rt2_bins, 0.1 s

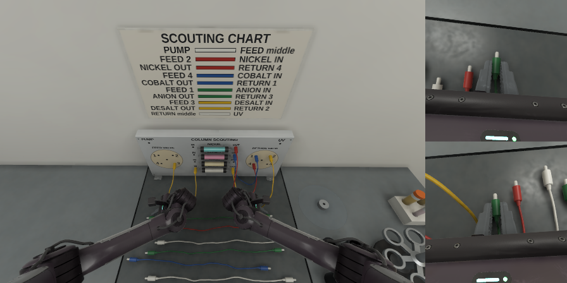R 413 -212 26, 1 -67 -74, -100 -1 0, 12. L 405 236 26, -1 67 -74, 100 2 0, 12. Base. Head 0 48. Camera 135 0 787, 67 0 -75, 0 -100 0

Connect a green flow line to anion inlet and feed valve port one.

0 128 128 138 128 128 128 255 128 128 137 128 128 128 254 128 128 128 128 128
